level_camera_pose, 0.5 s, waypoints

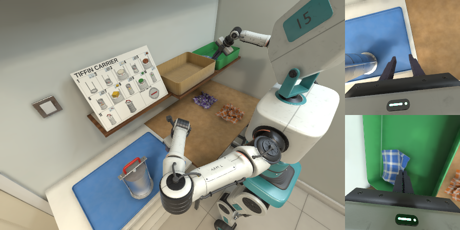R 289 548 1203, -40 83 40, 59 56 -58, 3. L -45 744 526, -23 94 26, 75 0 66, 46. Base. Camera 900, -3 69 73, 100 5 0
R572637551460583540559556442003 L489686382477594526575500566046 B500500500

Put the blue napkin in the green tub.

R577638548467588533563547438004 L489686381
